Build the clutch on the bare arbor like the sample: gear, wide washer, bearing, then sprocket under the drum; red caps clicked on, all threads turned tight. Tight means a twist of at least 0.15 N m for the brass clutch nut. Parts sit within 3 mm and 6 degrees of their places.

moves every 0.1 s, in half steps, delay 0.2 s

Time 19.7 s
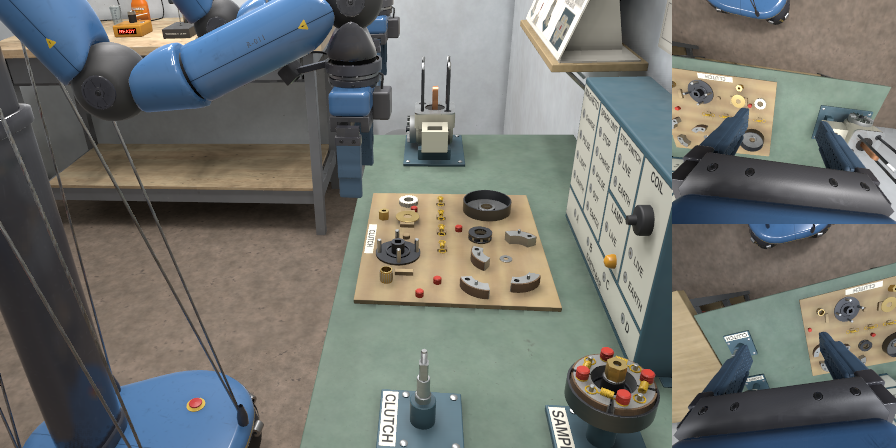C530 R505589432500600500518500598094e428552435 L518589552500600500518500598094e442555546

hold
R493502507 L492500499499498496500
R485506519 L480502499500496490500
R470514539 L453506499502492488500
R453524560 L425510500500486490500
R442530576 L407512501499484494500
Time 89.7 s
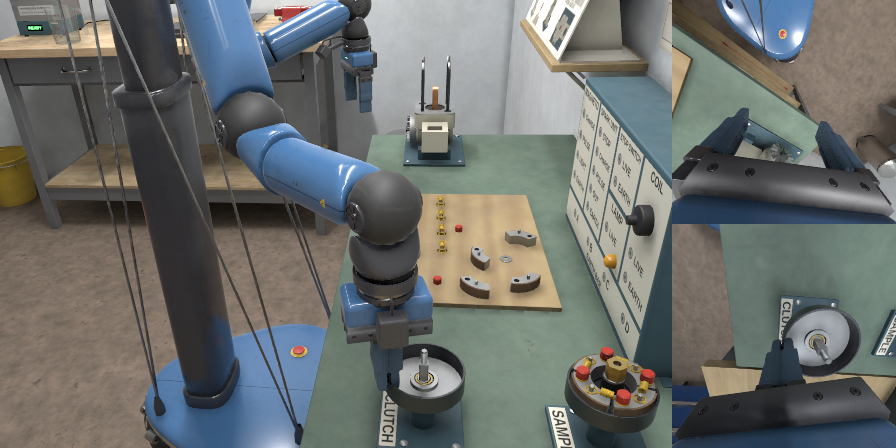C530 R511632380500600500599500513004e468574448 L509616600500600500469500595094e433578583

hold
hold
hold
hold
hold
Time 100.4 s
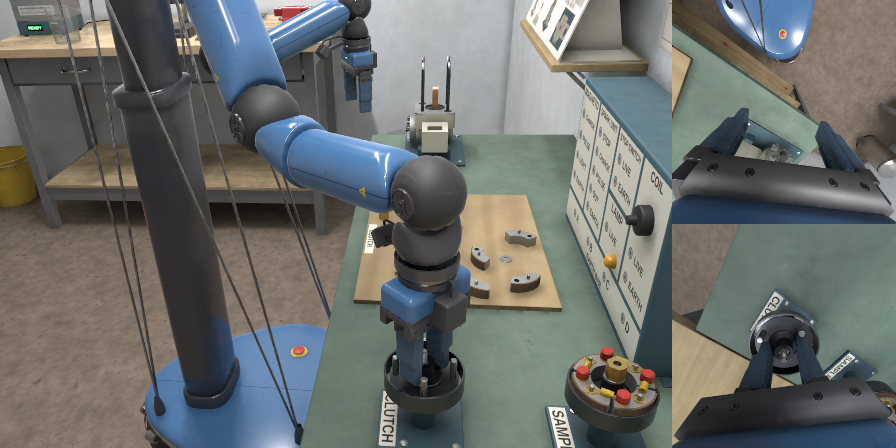C530 R522629382500600500578500563035e474571446 L509616600500600500469500595094e433578583

R514440526
R529464556500498500500
R544496582500496500497
R547520592
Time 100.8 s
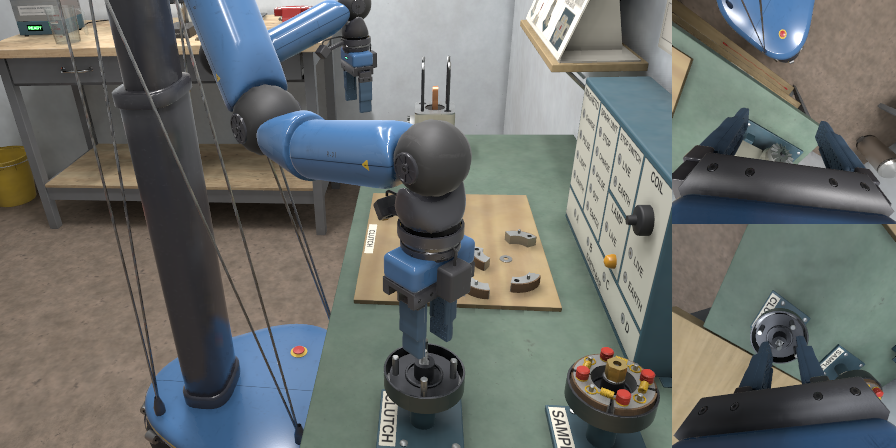C530 R523619385500600500578500563035e474571447 L509616599500600500469500595094e433578583

R549528591500498500500
R547536588502496500500
R544540586
R546540586500498500500
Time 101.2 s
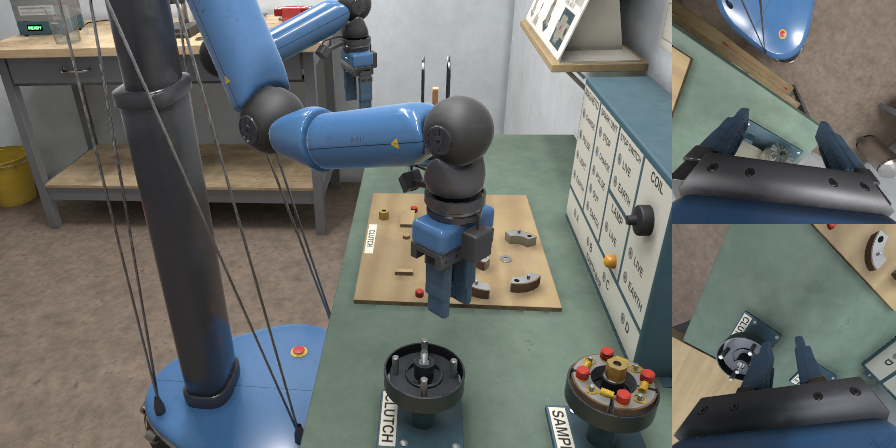C530 R534621404500600499577501564032e475575457 L509616600500600500469500595094e433578583

R547538588500496500500
R547530590
R547524592502498500500
R549516591502496500500
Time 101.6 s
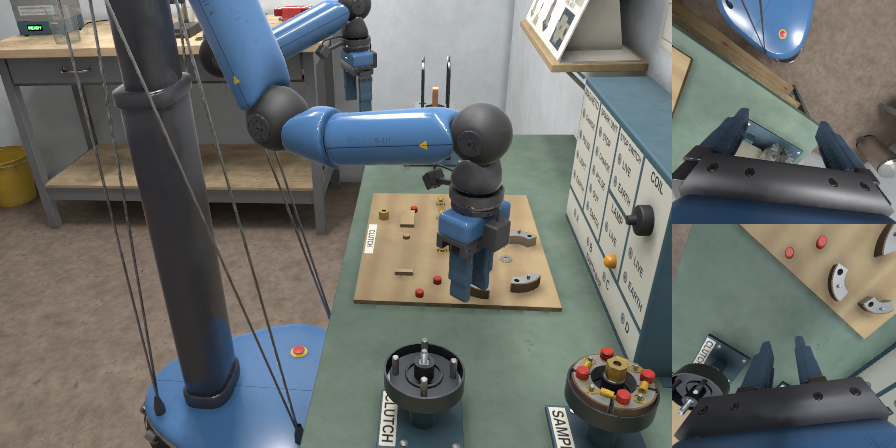C530 R544630423499600499575501566032e476576465 L509616600500600500469500595094e433578583

R551510591
R549508591500496498500
R550506593
R550504593502498500500
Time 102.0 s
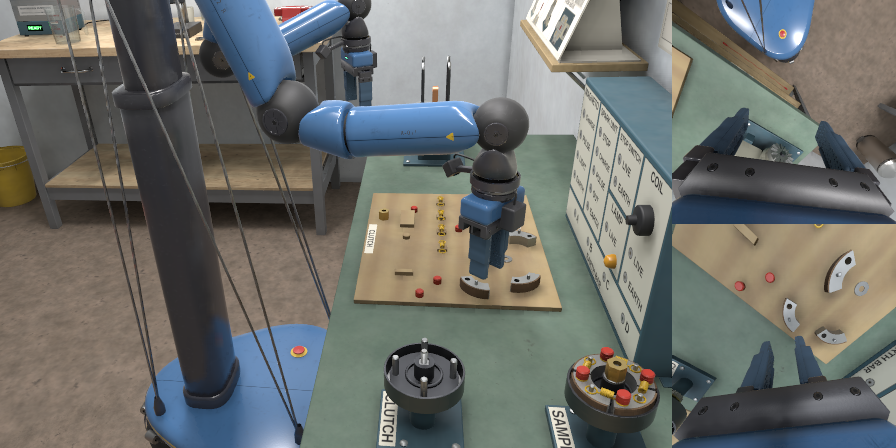C530 R555634443499600500573501568032e480576470 L509616600500600500469500595094e433578583

R547506590502496500500
R541510576
R532516558500498500500
R518520534
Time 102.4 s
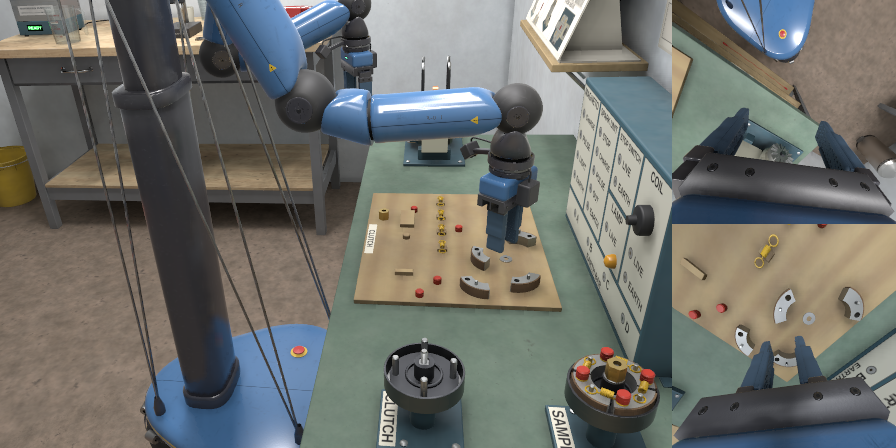C530 R566635464500600500572500570032e487573476 L509616600500600500469500595094e433578583

R506520513
R501512504
hold
hold
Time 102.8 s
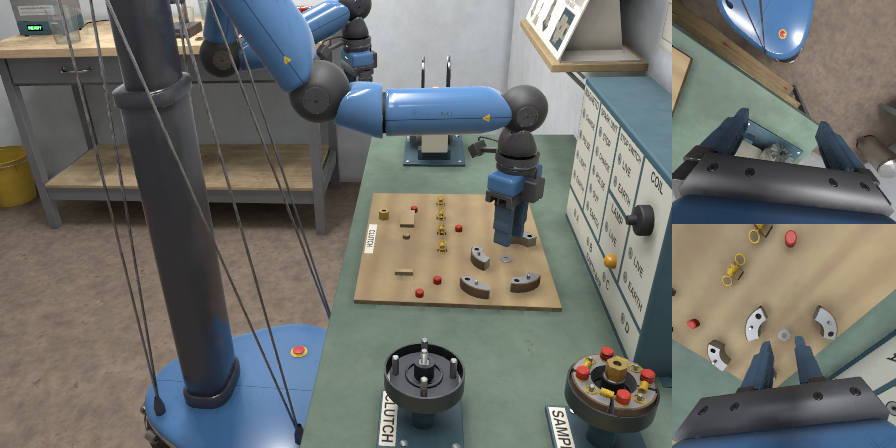C530 R570640473499600500571501571032e491571479 L509616600500600500469500595094e433578583

hold
hold
R500512500
R500526500
R500534500
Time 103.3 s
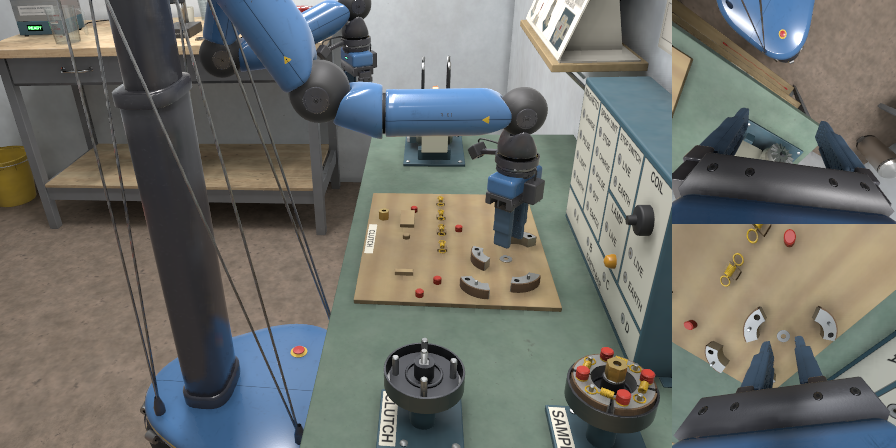C530 R570640473500600500571500571032e491571479 L509616600500600500469500595094e433578583

R500536500
R500528500
R498518500
R498508500
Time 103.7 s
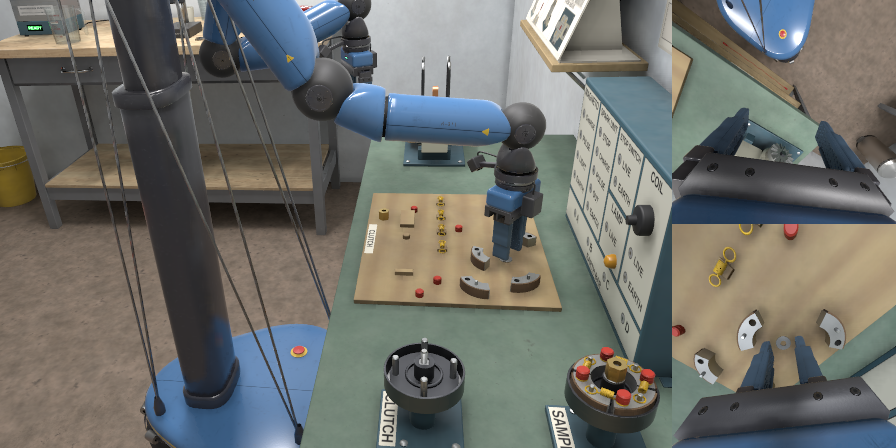C530 R570647473499600500571500571032e493570479 L509616600500600500469500595094e433578583

hold
R500500500500500500479
hold
hold
